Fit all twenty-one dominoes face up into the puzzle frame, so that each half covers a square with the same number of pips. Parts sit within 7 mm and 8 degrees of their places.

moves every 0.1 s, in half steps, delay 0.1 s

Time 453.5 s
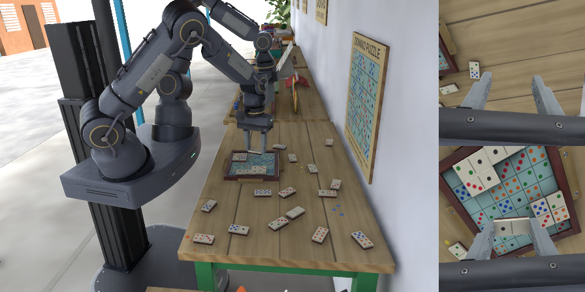C524 R525619500499600500408499540046e481513455 L544595554507600496545500589054e476490565

R521514550501458498500 L508496519
R512510533501470498500 L502498510
R508508519500482500500
R502504510500492500500
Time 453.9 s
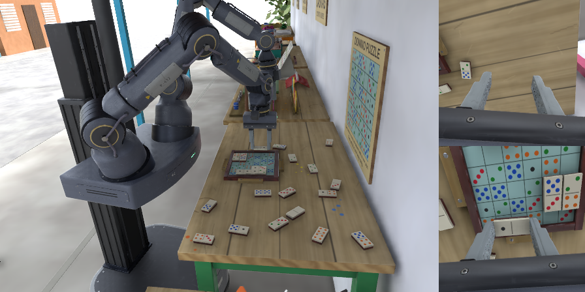C524 R528622508500600500401500517046e486519459 L545595557507600496545501589054e477490566

hold
hold
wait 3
R497498497
R497498495
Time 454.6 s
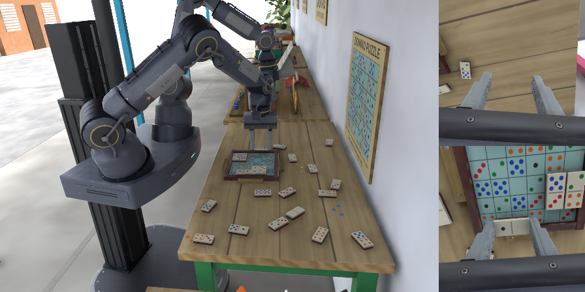C524 R528622508500600500401500516046e486520459 L545595557507600496545500589054e477490566

hold
R498498499
hold
hold
R498502499
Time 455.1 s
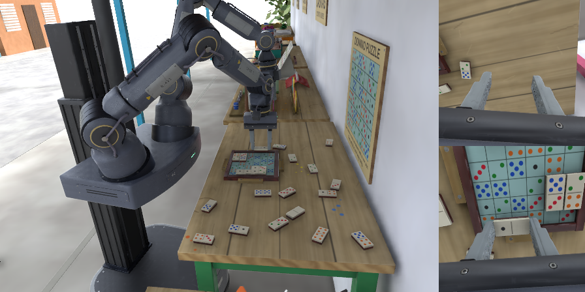C524 R528622508500600500401500516046e486519459 L545595557507600496545500589054e477490566

R498506499
R498512499
R497516500
R497514500
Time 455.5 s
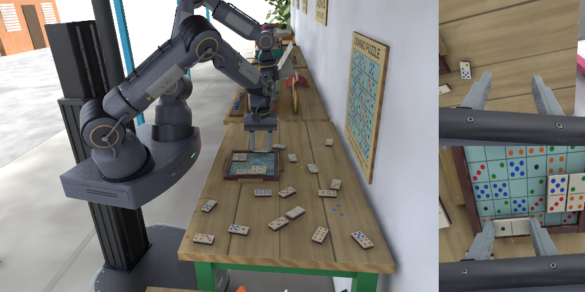C524 R528625508500600500401500516046e486521460 L545595557507600496545500589054e477490566

R497510503501500498510
R497504503501500498507
hold
hold
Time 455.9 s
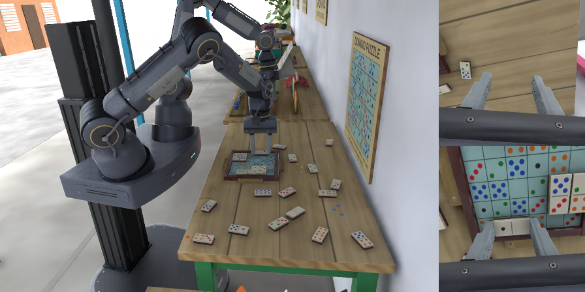C524 R528626508500600500401500516046e487521460 L545595557507600496545500589054e477490566

hold
hold
R498496499 L497498497
R498488499 L499498492
R498478496 L501500486
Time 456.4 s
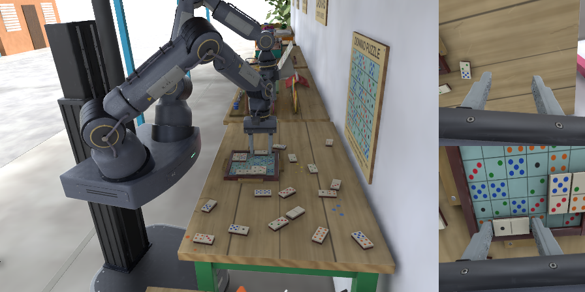C524 R528626509500600501401500516053e486521460 L545595556507600496545500589054e477490566

R492470488500508500500 L506504474
R483466473500518500508 L510508459
R470472451500536500500 L515512443
R458486428500552500500 L518516430
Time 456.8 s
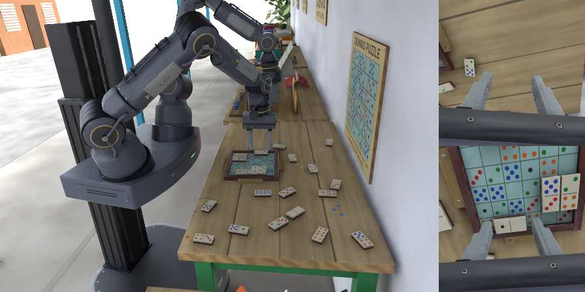C524 R527620506500600501403500522053e484517458 L546596551507600496545501589054e480491564

R445496409499566502500 L522518415
R438498399499574502500 L525522405
R434498393500578500500 L530524393
R434498393500578500500 L532526387
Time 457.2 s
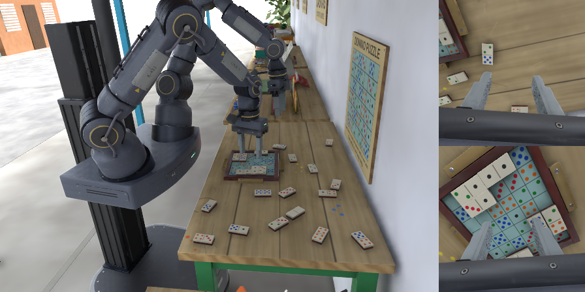C524 R516619488500600500423500564053e474506449 L552600534507600496545500589054e489493557

R436498395499578502500 L533526385
R434498393499578502500 L533528383
R436498395499576502500 L532526387
R436498395499578502500 L533526385
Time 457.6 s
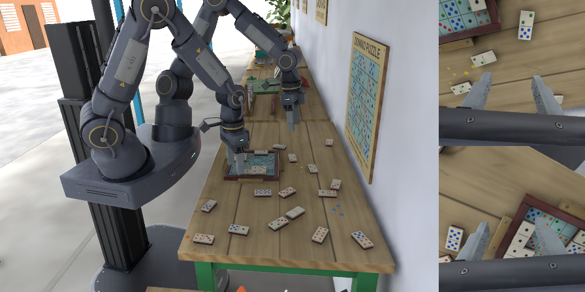C524 R501619462500600500478500598061e459495439 L560607506507600496545500589054e505501538

R441500404498572499500 L532526387
R445500409498566499500 L532526384
R455504428499552502500 L531526389
R464508443499542502500 L535526387
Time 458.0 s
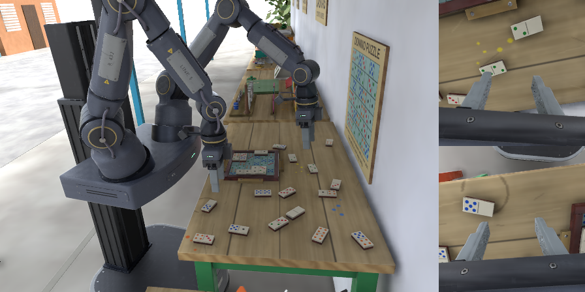C524 R488619442501600500530499595061e450492433 L567613481507600496545500589054e513512521

R474510462499528502500 L532526393
R485508477500518500500 L528522404
R492504491 L523518421
L518514440
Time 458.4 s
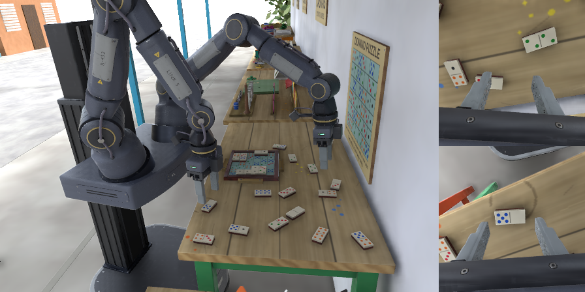C524 R484621434500600501548500588061e449492431 L574619459507600496545500589054e517527506

L511508460
L506504477
L503500490
hold
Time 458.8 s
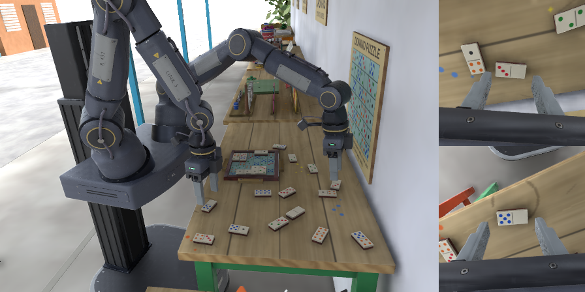C524 R484621434500600500548500588061e449492431 L576621451507600496545500589054e518532502

hold
hold
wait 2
L500498503
R500500503
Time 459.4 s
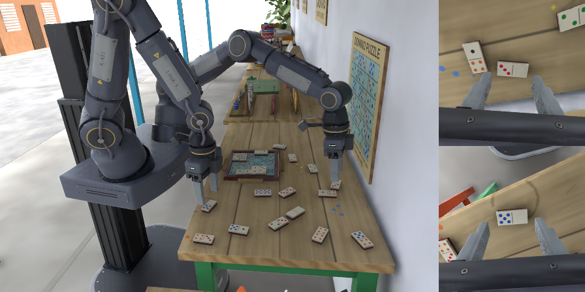C524 R484621434500600500548500588061e450492431 L576621451507600496545500589054e518532502

hold
hold
hold
L499510502
L499522502
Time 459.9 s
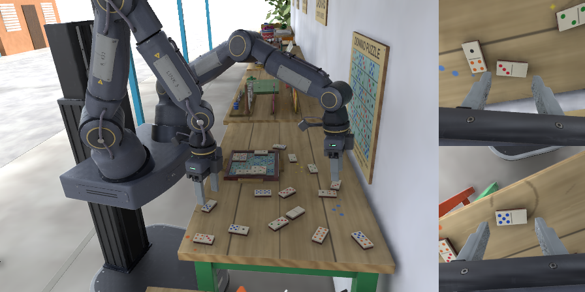C524 R484621434500600500548500588061e450492431 L577621451508600496545500589054e518532502

L497530503
L497528500501500498500
L497522500
L499510502500500500460
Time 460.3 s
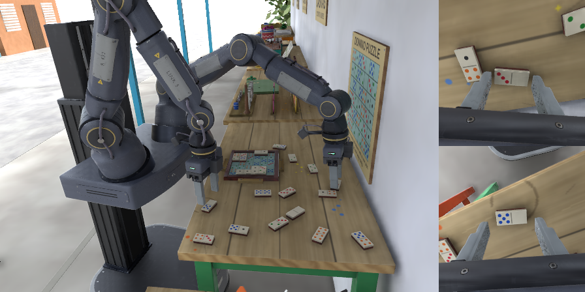C524 R484621434500600500548500588061e450492431 L576627451508600497545500589054e519535501

L500504503500500500460
L499500502500500500460
hold
L497498500500500500490
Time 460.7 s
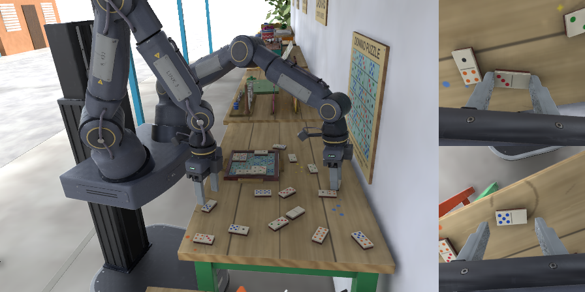C524 R484621434500600500548500588061e450492431 L576628451508600497545500589046e519536500

L499498502498500499490
L499496502498500499490
L499486502500500500500
L496474502
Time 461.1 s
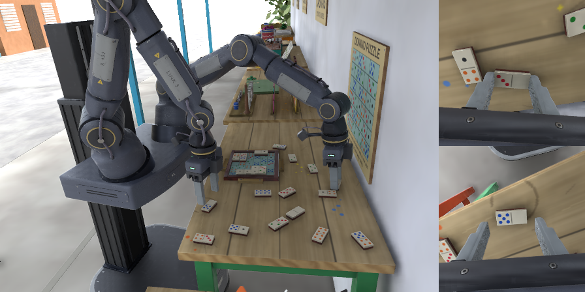C524 R484621434500600500548500588061e450492431 L576627451508600496545500589046e519535501

L490464510500506500500
L478460521500512500500
L456462539500524500500
L435468558500534500500
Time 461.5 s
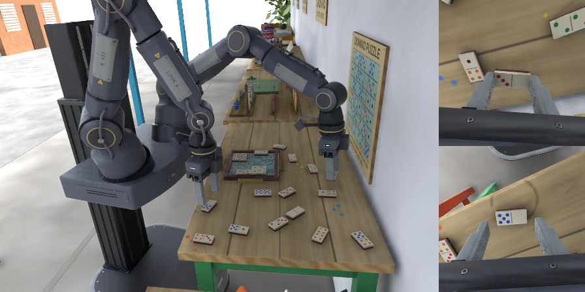C524 R484621434500600500548500588061e450492431 L571620456508600496554500584046e516525506

L420482574500542500500
L411494582502548501500
L407498584502552501500
L405498586500552503500
